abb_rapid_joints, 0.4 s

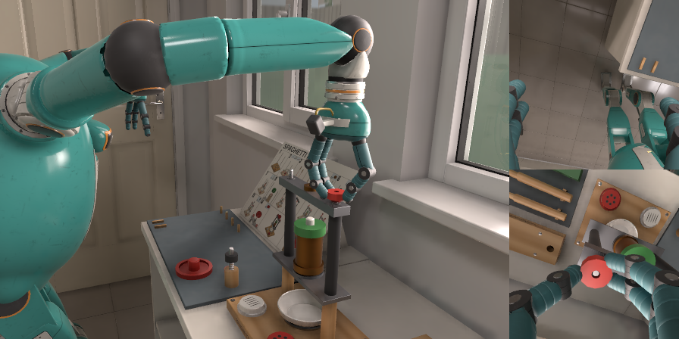R joints 75 104 -65 72 -75 94 65, 381 -629 309, -1 0 -100, -23 97 1, 21, tips 0 -19 145, 12 18 146, -12 19 147. L joints 86 80 -56 127 -75 95 -22, 357 234 288, 0 0 -100, 0 -100 0, 126, tips 0 75 145, 12 -74 147, -12 -74 147. Torso joints 473. Base. Camera -101 -1084 521, 55 79 -27, 82 -57 1
T_ROB_R: MoveAbsJ [75.5,104.4,-64.5,72.5,-74.6,94.1,65.1], vmax, fine, tool0;
T_ROB_R: g_MoveTo 20.6;
T_ROB_R: Set_thumb [0.0,-19.3,144.6];
T_ROB_R: Set_index [11.5,17.7,146.0];
T_ROB_R: Set_middle [-11.5,19.2,146.6];
T_ROB_L: MoveAbsJ [86.4,80.1,-56.0,126.7,-75.3,95.1,-21.7], vmax, fine, tool0;
T_ROB_L: g_MoveTo 126.1;
T_ROB_L: Set_thumb [0.0,75.1,145.4];
T_ROB_L: Set_index [11.5,-74.1,146.5];
T_ROB_L: Set_middle [-11.5,-74.1,146.5];
Set_torso [472.7];
Set_base [0.0,0.0,0.0];

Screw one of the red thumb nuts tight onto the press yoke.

T_ROB_R: MoveAbsJ [74.4,104.7,-63.5,72.7,-74.4,93.9,117.2], vmax, fine, tool0;
T_ROB_R: g_MoveTo 5.8;
T_ROB_R: Set_thumb [0.0,8.1,130.9];
T_ROB_R: Set_index [11.5,-2.5,137.8];
T_ROB_R: Set_middle [-11.5,-4.9,136.6];
T_ROB_L: MoveAbsJ [86.4,80.0,-56.0,126.6,-75.3,95.2,-21.7], vmax, fine, tool0;
Set_base [0.1,-0.1,0.0];
